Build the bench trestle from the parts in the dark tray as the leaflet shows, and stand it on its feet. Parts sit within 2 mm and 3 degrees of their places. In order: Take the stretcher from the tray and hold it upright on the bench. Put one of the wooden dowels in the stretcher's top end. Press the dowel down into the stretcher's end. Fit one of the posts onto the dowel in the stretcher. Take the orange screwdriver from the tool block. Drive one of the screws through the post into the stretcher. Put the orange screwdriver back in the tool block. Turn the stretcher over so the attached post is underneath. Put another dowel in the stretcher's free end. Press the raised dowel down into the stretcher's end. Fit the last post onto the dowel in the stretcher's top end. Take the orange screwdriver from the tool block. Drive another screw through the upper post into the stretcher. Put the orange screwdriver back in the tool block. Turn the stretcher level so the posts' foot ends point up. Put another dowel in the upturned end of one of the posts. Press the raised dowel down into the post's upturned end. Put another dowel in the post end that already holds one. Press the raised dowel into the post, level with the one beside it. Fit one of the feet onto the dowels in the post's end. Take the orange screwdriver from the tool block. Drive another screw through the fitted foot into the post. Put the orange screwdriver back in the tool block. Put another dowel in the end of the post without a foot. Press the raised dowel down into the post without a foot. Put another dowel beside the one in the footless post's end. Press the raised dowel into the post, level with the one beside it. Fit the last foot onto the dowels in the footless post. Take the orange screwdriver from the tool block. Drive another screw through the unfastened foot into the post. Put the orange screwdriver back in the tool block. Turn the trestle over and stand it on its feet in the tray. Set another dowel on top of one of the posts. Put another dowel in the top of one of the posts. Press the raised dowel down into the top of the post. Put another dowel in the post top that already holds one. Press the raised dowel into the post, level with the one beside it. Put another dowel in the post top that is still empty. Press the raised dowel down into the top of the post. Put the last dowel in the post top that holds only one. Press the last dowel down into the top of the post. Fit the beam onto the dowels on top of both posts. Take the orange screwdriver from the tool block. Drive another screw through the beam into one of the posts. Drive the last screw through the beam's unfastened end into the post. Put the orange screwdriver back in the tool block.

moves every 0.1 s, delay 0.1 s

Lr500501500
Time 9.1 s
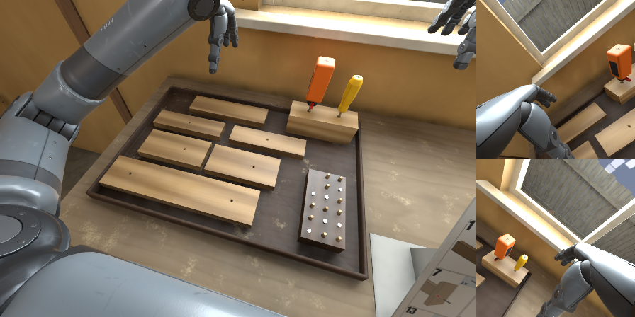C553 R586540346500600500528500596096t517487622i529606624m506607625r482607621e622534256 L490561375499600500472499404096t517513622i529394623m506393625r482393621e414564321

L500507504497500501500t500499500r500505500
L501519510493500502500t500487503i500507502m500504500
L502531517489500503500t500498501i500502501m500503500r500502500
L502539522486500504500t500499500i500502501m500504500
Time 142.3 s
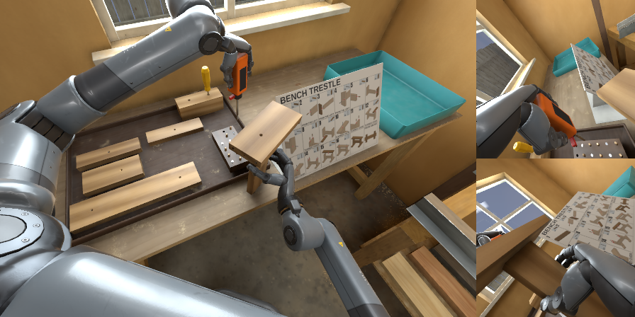C553 R514621345422498562562499578063t517508624i527587625m506587625r484588621e573618218 L497587387502600501435502424035t517482623i526430625m506429625r486437621e411566319

Ri501472496m499483497r495494500 L494551524500497500500
Ri501472497m499483497r495494500 L496538518
Ri501473497m499483497r495494500 L498526512501499500500
Ri501473497m499483497r495494500 L499512506501499499500
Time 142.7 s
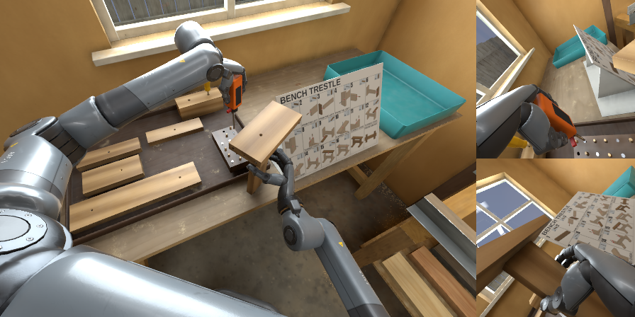C553 R514621345422498562562499578063t517508624i527587625m506587625r484588621e573618218 L495606396502600501437502422035t517482623i526430625m506429625r486437621e413573317

Ri501472496m499483497r495493500 L500506502
Ri501472496m499483497r495493500
Ri501472496m499483497r495493500
Ri501473497m499483497r495494500
Ri501473497m499483497r495494500
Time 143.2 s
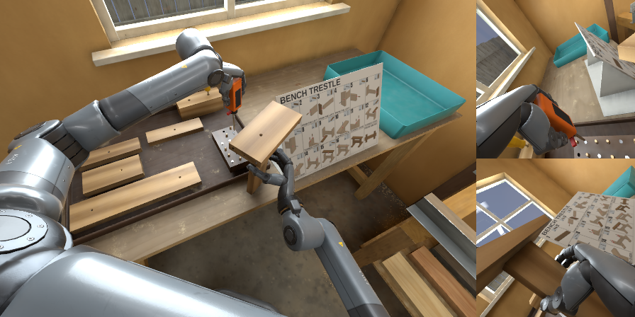C553 R514621345422498562562499578063t517508624i527587625m506587625r484588621e573618218 L494609398503600501438503422035t517482623i526430625m506429625r486437621e414575317

Ri501473497m499483497r495494500
Rt503548487i501473496m499483497r495493500
Ri501472496m499483497r495493500 L500500501
Ri501473497m499483497r495494500 L499503501501500501500
Ri501473497m499483497r495494500 L498505501
Ri501473497m499483497r495494500 L499505501
Ri501473497m499483497r495493500 L500503501
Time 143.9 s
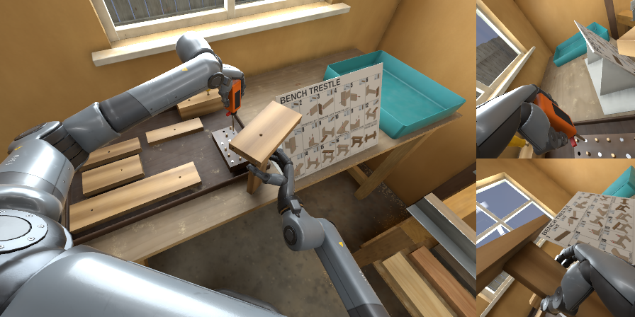C553 R514621345422498562562499578063t517508624i527587625m506587625r484588621e573618218 L494611398502600502438503422035t517482623i526430625m506429625r486437621e414575317

Rt504548487i501472496m499483496r495493500 L501502500
Ri501473496m499483496r495493500 L500502500
Ri501473497m499483497r495494500 L500503500
Ri501473497m499483497r495494500 L500504500
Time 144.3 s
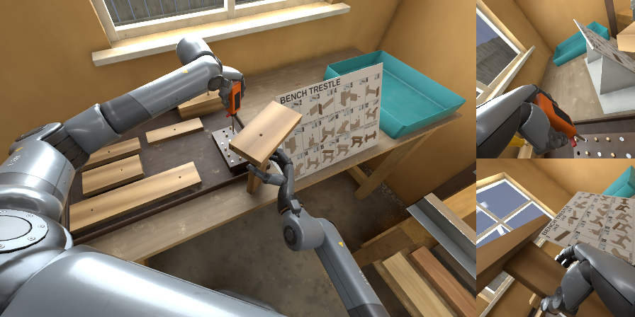C553 R514621345422498562562499578063t517508624i527587625m506587625r484588621e573618218 L494612398502600502438503422035t517482623i526430625m506429625r486437621e414576316

Ri501473497m499483497r495494500 L500504500
Ri501472496m499483497r495493500 L500506501
Ri501472496m499483497r495493500
Ri501472496m499483497r495493500
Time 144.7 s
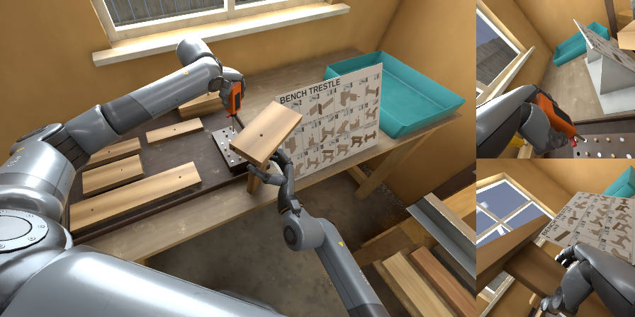C553 R514621346422498562562499578063t517508624i527587625m506587625r484588621e573618218 L494613398502600503438504422035t517482623i526430625m506430624r486437621e414576317

Ri501472497m499483497r495493500 L499507501
Ri501473497m499483497r495494500
Ri501473497m499483497r495494500 L500504500
Ri501472496m499483497r495493500 L500503500
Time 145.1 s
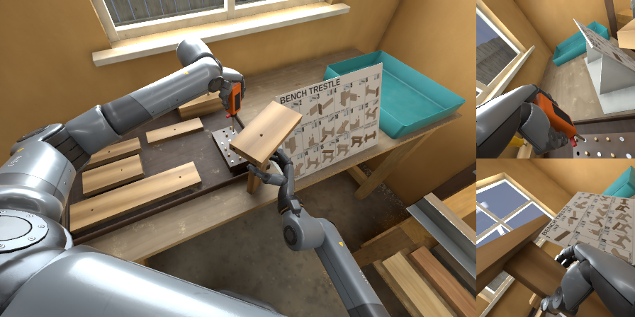C553 R515621346422498562562499578063t517508624i527587625m506588625r484588621e573618218 L494613398502600502438503422035t517482623i526430625m506430624r486437621e414577317

Ri501472496m499483497r495493500
Ri501472496m499483497r495493500
Ri501473497m499483497r495494500
Ri501473497m499483497r495494500
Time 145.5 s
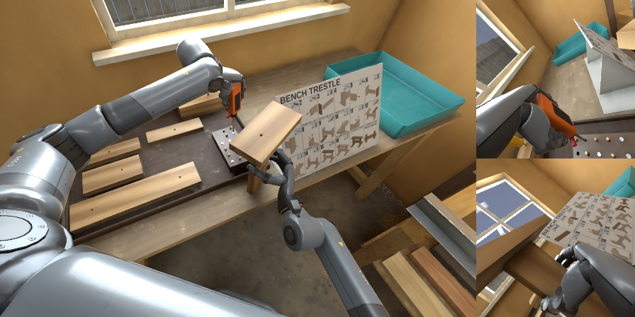C553 R514621346422498562562499578063t517508624i527587625m506587625r484588621e573618218 L494613398502600502438503422035t517482623i526430625m506429624r486437621e414577316

Ri501472497m499483497r495493500
Ri501472496m499483497r495493500
Ri501472496m499483497r495493500
Ri501472496m499483497r495494500
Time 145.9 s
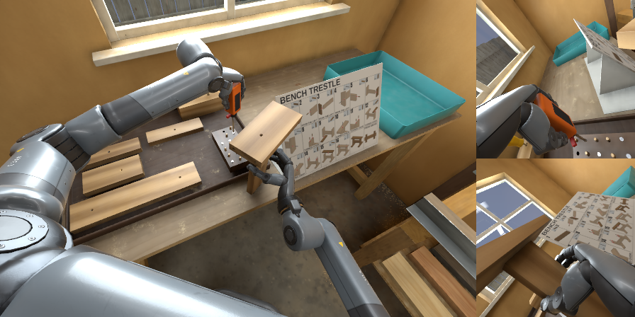C553 R514621346422498562562499578063t517508624i527587625m506587625r484588621e573618218 L494613398502600502438503422035t517482623i526430625m506429624r486437621e414577316

Ri501473497m499483497r495494500
Ri501473497m499483497r495494500
Ri501472496m499483497r495493500
Ri501472496m499483497r495493500 Lt504459486i498530488
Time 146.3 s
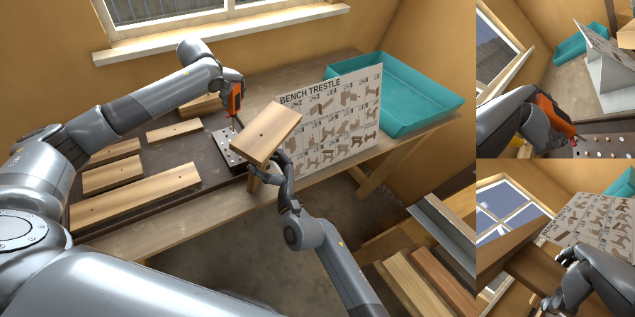C553 R514621346422498562562499578063t517508624i527587625m506587625r484588621e573618218 L494613398502600503438503422035t517482623i526430625m506429624r486437621e414577316

Ri501472496m499483497r495494500
Ri501473497m499483497r495494500
Ri501473497m499483497r495494500
Ri501473497m499483497r495493500
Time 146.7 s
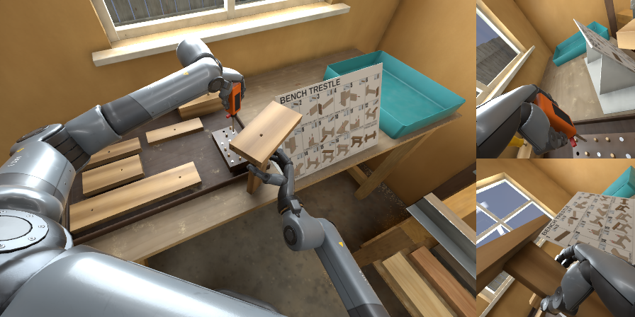C553 R514621346422498562562499578063t517508624i527587625m506587625r484588621e573618218 L494613398502600502438503422035t516482623i526430625m506429624r486437621e414577316

Ri501472496m499483497r495493500 L500501501
Ri501472496m499483497r495494500 L500497501e498496501
Ri501473496m499483497r495494500 L500492501e498494502
Ri501473497m499483497r495494500 L500486501e498494502
